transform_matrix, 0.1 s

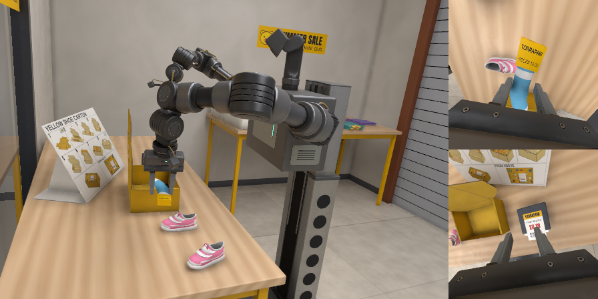R 487 -309 248, 26 17 -95, 0 -98 -17, 44. L 552 233 144, 0 -15 -99, 100 -7 1, 45. Base. Camera 696 1189 550, -31 -91 -27, -95 30 9
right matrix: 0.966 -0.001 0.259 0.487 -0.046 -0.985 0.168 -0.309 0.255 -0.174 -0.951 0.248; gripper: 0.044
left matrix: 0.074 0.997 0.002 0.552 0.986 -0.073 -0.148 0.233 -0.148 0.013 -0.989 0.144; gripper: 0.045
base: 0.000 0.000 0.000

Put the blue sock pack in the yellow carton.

right matrix: 0.966 -0.001 0.260 0.487 -0.047 -0.985 0.168 -0.309 0.256 -0.175 -0.951 0.249
left matrix: 0.054 0.998 -0.012 0.521 0.986 -0.056 -0.154 0.168 -0.155 -0.003 -0.988 0.143; gripper: 0.036
